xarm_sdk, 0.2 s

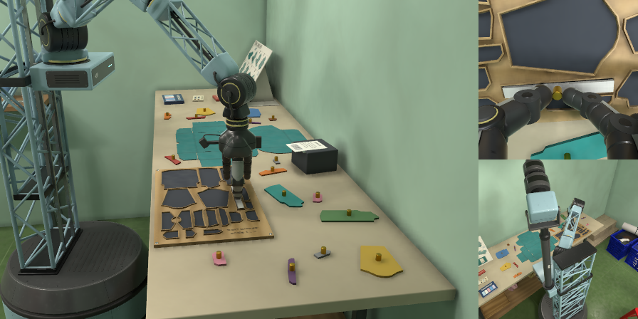R 665 -526 31, 0 -1 -100, 0 100 -1, 11, tips 0 -19 176, 30 102 174, 0 15 178, -30 102 174. Base. Camera 649 -1738 582, 2 93 -36, 100 -2 0
arm.set_servo_cartesian([664.5, -526.1, 31.4, -179.7, 0.0, -180.0])
arm.set_gripper_position(60)
arm.move_thumb(0.0, -19.4, 175.6)
arm.move_index(30.3, 101.6, 173.8)
arm.move_middle(0.0, 14.7, 177.6)
arm.move_ring(-30.3, 101.5, 173.8)
base.move(0.0, 0.0, 0.0)

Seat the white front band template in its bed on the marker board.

arm.set_servo_cartesian([665.1, -524.0, 38.7, -179.7, 0.0, -180.0])
arm.set_gripper_position(153)
arm.move_thumb(0.0, -28.5, 175.5)
arm.move_index(30.3, 114.8, 165.2)
arm.move_middle(0.0, 24.9, 177.7)
arm.move_ring(-30.3, 114.8, 165.2)
base.move(0.1, 0.0, 0.0)
